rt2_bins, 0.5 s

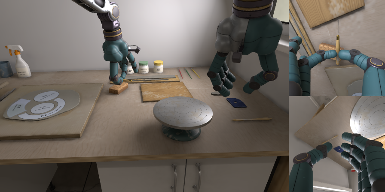R 951 -55 212, 32 6 -95, -20 98 0, 29, tips 0 -30 232, 37 28 235, 0 27 235, -37 27 235. L 926 519 82, 17 7 -98, -86 -47 -18, 4, tips 0 20 208, 37 -124 233, 0 -12 210, -37 -125 232. Camera 342 -235 464, 63 63 -45, 70 -72 -3

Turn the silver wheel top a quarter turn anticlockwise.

0 126 121 130 128 128 128 217 128 128 128 128 128 128 128 128 128 128 128 128 140 172 107 126 116 156 255 128 128 128 128 128 128 128 128 128 128 128 128
